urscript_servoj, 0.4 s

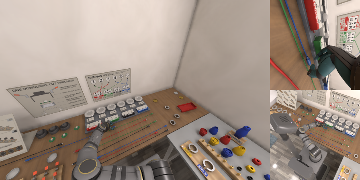R joints -73 75 -60 97 29 20 12, 537 100 25, 0 -55 -83, 100 1 -1, 10, tips 14 23 90, 15 54 91, 5 36 62. Torso joints 567. Base. Camera 20 123 757, 75 -34 -57, -42 -91 0
servoj([-1.2805, 1.3116, -1.0552, 1.6987, 0.5111, 0.3409, 0.2023])
rq_move(223)
set_thumb([0.014, 0.023, 0.090])
set_index([0.015, 0.054, 0.091])
set_middle([0.005, 0.036, 0.062])
set_torso([0.567])
set_base([0.000, 0.000, 0.0000])

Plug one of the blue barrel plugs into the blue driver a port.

servoj([-1.2691, 1.3481, -1.0250, 1.6896, 0.5255, 0.3031, 0.2199])
rq_move(221)
set_thumb([0.014, 0.023, 0.091])
set_index([0.015, 0.056, 0.092])
set_middle([0.005, 0.036, 0.063])
set_base([0.000, 0.000, 0.0001])
